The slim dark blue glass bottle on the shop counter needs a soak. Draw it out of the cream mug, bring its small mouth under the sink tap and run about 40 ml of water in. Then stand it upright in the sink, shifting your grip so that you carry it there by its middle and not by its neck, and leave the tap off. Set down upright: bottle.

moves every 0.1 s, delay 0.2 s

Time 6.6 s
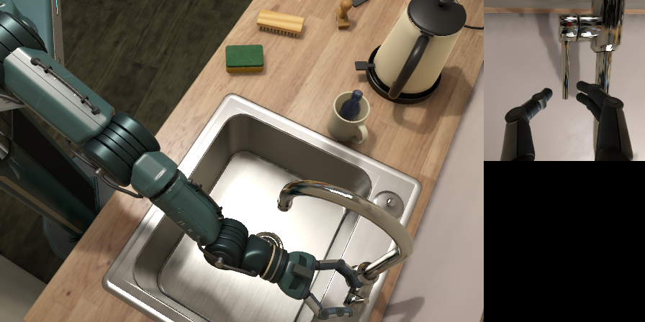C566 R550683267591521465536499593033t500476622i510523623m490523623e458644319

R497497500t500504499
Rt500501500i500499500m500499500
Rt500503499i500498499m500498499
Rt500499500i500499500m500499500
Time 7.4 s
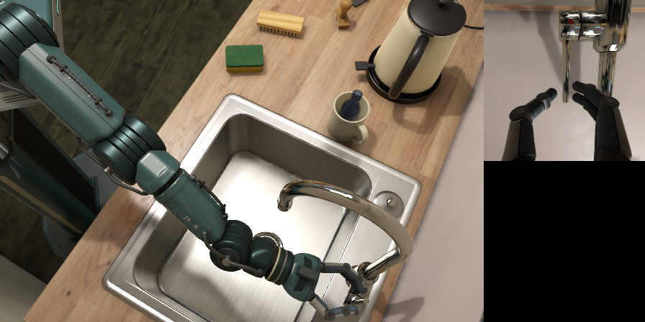C566 R551683267591521464537500593021t500482621i510518623m490518623e458649321

R498498501e507492503
Re506494503
Re504496502
Re504498502
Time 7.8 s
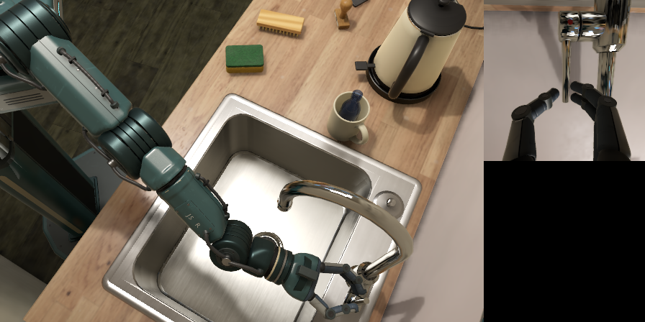C566 R551683267591521464537500593019t500483622i510516623m490516623e462646323

Re503499502
Re502500502
Re502500501
Re501501501
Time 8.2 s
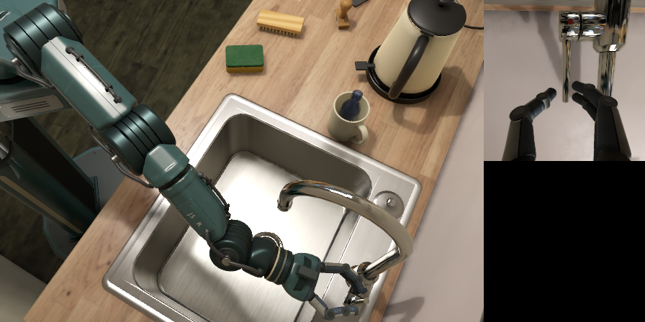C566 R551683267591521464537500593022t500481622i510517623m490517623e463645324

Re501503502
Re499503501
Re500504501
Re499504501
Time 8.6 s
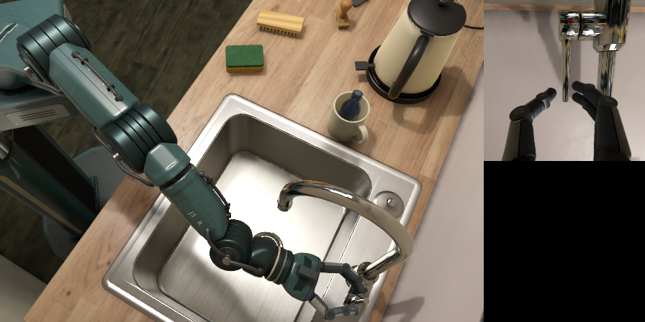C566 R551683267591521464537500593022t500481622i510517623m490517623e463646325

Re499505501
Re499505501
R499499501
Re500503500
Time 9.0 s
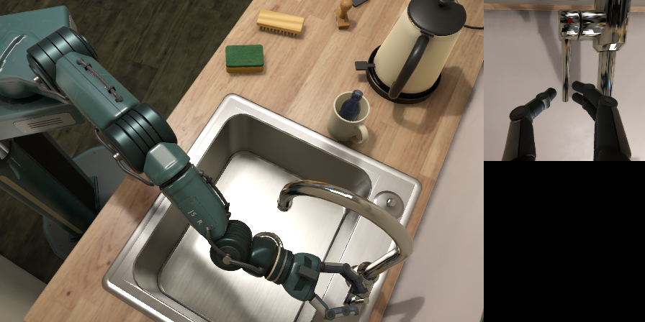C566 R551683267591521464537500593022t500481622i510517623m490517623e463648325

Re500503500
hold
hold
hold
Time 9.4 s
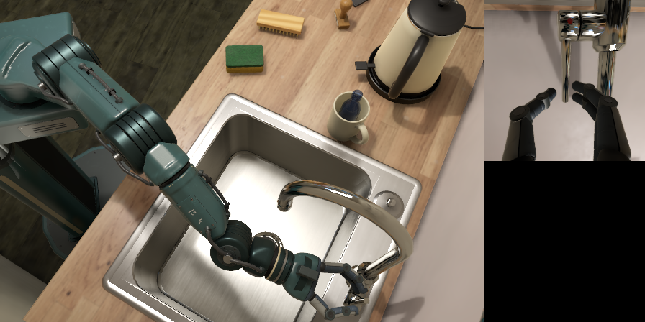C566 R551683267591521464537500593022t500481622i510517623m490517623e463648326

R505501498500501500500
R512502495500503500500
R514503494500504500500
R512502496500503500500
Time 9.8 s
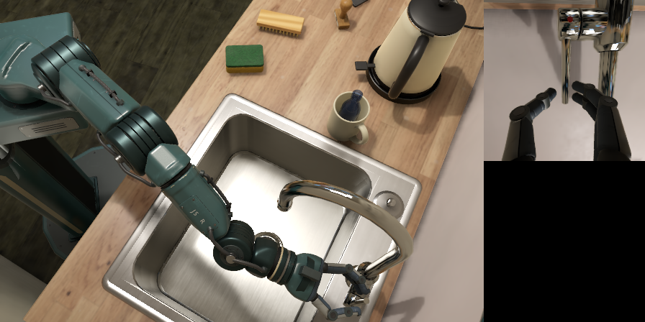C566 R554683266590521462538500592022t500481622i510517623m490517623e464652325

R506500498
R501499500
hold
hold
